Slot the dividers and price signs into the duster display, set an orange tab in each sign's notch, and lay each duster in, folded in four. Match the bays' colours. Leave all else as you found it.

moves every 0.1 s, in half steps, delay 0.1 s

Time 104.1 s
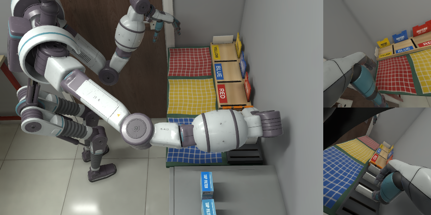C551 R571748414500600501503499600022t521537653i530579655m506579654e465697386 L490729563499600500408499460119t521514652i530370654m506370654e405766537

hold
hold
hold
R500504500t500501500i500498500m500498500
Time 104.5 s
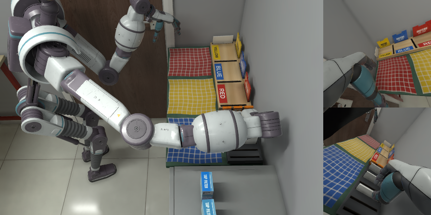C551 R571750414500600500503500600022t521537653i530579655m506579654e465698386 L490728563499600500408499460119t521514652i530370654m506370654e405766537

R500510500m500499500
R500516500t500505499i500496499m500498499
R500520500t500501500i500499500m500499500
R500524500t500502500i500497499m500499500
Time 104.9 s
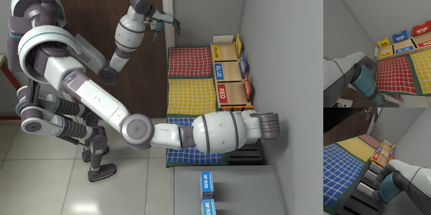C551 R571752414500600500503500600017t521539652i530576654m506578654e465698386 L490729563499600500408499460119t521514652i530370654m506370654e405766537

R500528500t500498501i500501501
R500526500t500501500i500499500
R500522500t500499500i500502500
R500516500
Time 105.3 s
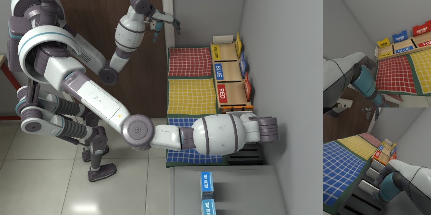C551 R571758414500600500503500600017t521539653i530576655m506577654e465700387 L490729563499600500408499460119t521514652i530370654m506370654e405766537

R500512500
R498506499
hold
hold
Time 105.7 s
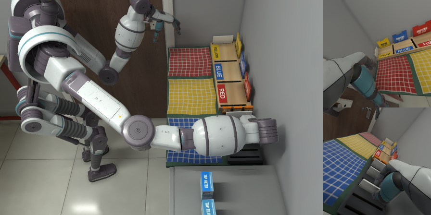C551 R571760414500600500503500600019t521538653i530577654m506577654e465701387 L490729563499600500408499460119t521514652i530370654m506370654e405766537

hold
Rt500501500i500499500m500499500
Rt500504500i500496500m500496500
Rm500496500
Rt500504500i500496500m500496500
Rt500503500i500496500m500495500
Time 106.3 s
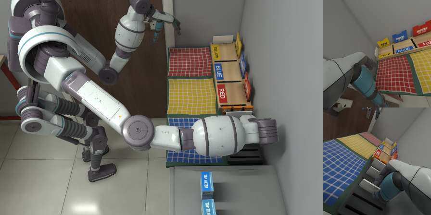C551 R571760414500600500503500600012t521542653i530574654m506573654e464701387 L490729563499600500408499460119t521514652i530370654m506370654e405766537

Rt500503500i500496500
Rt500503500i500495500m500495500
Rt500503500i500495500m500495500
Rt500504500i500495500m500495500
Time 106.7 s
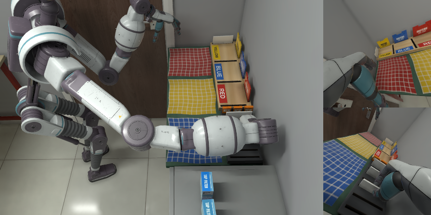C551 R571760414500600500503500600004t522545653i530569655m506568655e464701387 L490729563499600500408499460119t521514652i530370654m506370654e405766537

Rt500502499i500499499m500500499
Rt501509497i500496498m500499498
Rt501515494i500493496m500497497
Rt501515495i500491497m500495498
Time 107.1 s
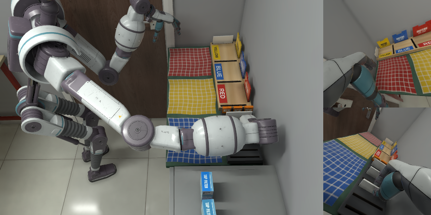C551 R571760414500600500503500600001t522546653i530567654m506568654e464701387 L490729563499600500408499460119t521514652i530370654m506370654e405766537

Rm500494498
Ri499491497
Ri499491496
hold
hold
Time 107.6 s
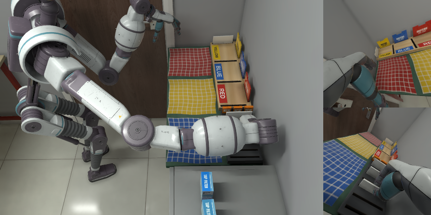C551 R571760414500600500503500600000t521546652i530567654m506567654e464701387 L490729563499600500408499460119t521514652i530370654m506370654e405766537

R500496500
R500490500
R500488500
R500488500500502500500
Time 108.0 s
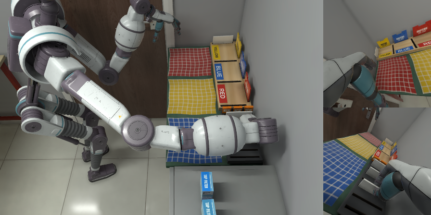C551 R571758414500600500503500600000t521546652i530567654m506567654e464701387 L490729563499600500408499460119t521514652i530370654m506370654e405766537

R500488500
R500488500
R500488500
R500488500
